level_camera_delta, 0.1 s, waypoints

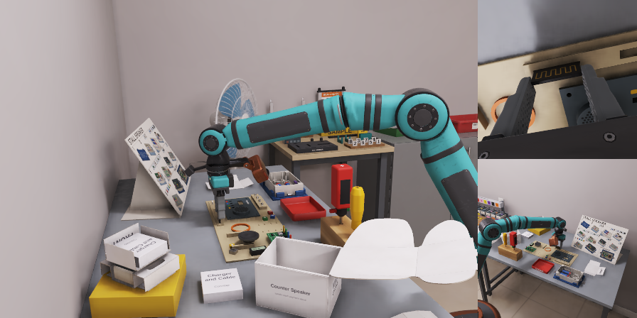R -76 475 1172, 0 100 0, -20 0 98, 49. Camera 515, -1 26 97, 100 4 0

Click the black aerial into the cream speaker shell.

R520450520500501501490
